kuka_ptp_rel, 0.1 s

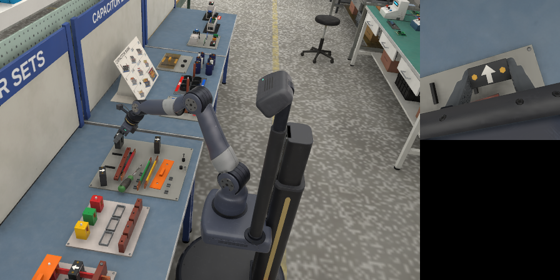R joints 25 39 72 20 40 -35, 644 -217 880, 54 -1 -84, -2 -100 0, 54. Torso joints 361. Base. Camera 87 1188 1945, 6 -81 -58, -99 -13 8

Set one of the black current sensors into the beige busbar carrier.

PTP_REL {A1 -1.62, A2 -2.30, A3 2.04, A4 -1.27, A5 -0.23, A6 2.38}
GRIP(43.9)
